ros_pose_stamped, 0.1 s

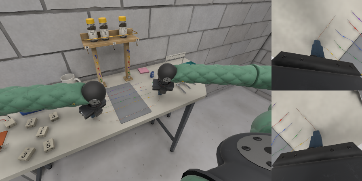R 566 -451 21, 33 -20 -92, -52 -85 0, 0. L 589 -43 22, 36 15 -92, 39 -92 0, 0. Camera 136 -46 503, 68 -37 -63, -48 -88 0
right_pose: {position: {x: 0.5660, y: -0.4514, z: 0.0214}, orientation: {x: 0.943, y: -0.267, z: 0.191, w: 0.055}}
right_gripper: {position: 0.0000}
left_pose: {position: {x: 0.5886, y: -0.0434, z: 0.0222}, orientation: {x: -0.961, y: -0.193, z: -0.195, w: 0.037}}
left_gripper: {position: 0.0000}

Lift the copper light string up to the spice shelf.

right_pose: {position: {x: 0.5682, y: -0.4520, z: 0.0587}, orientation: {x: 0.942, y: -0.269, z: 0.193, w: 0.055}}
left_pose: {position: {x: 0.5906, y: -0.0431, z: 0.0591}, orientation: {x: -0.959, y: -0.200, z: -0.196, w: 0.038}}
